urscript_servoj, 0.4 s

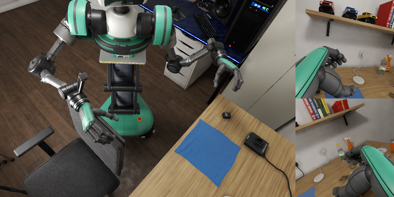R joints 55 38 -43 105 -127 34 -109, 596 -10 1148, 21 88 -42, 95 -9 28, 73, tips 15 3 124, 21 91 126, 4 91 125, -12 92 122, -27 92 108. L joints 2 19 58 138 53 -70 34, 400 463 1163, 81 -31 -50, -55 -70 -46, 63, tips 15 -10 125, 21 -87 125, 4 -89 125, -12 -89 122, -28 -91 109. Torso joints 282. Camera 891 49 1758, -57 9 -82, 4 100 9
servoj([0.9627, 0.6705, -0.7480, 1.8267, -2.2237, 0.5946, -1.9063]) # right
rq_move(61) # right
set_thumb([0.015, 0.003, 0.124]) # right
set_index([0.021, 0.091, 0.126]) # right
set_middle([0.004, 0.091, 0.125]) # right
set_ring([-0.012, 0.092, 0.122]) # right
set_little([-0.027, 0.092, 0.108]) # right
servoj([0.0279, 0.3265, 1.0038, 2.4035, 0.9332, -1.2140, 0.5949]) # left
rq_move(88) # left
set_thumb([0.015, -0.010, 0.125]) # left
set_index([0.021, -0.087, 0.125]) # left
set_middle([0.004, -0.089, 0.125]) # left
set_ring([-0.012, -0.089, 0.122]) # left
set_little([-0.028, -0.091, 0.109]) # left
set_torso([0.282])

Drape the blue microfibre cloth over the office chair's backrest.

servoj([1.0356, 0.4678, -0.9577, 1.6619, -2.3727, 0.5423, -2.0963]) # right
rq_move(60) # right
set_thumb([0.015, 0.002, 0.124]) # right
set_little([-0.027, 0.093, 0.108]) # right
servoj([-0.0909, 0.2522, 0.8687, 2.4496, 0.6656, -1.1358, 0.5247]) # left
rq_move(76) # left
set_thumb([0.015, -0.006, 0.125]) # left
set_index([0.021, -0.088, 0.126]) # left
set_middle([0.004, -0.088, 0.125]) # left
set_little([-0.028, -0.090, 0.109]) # left
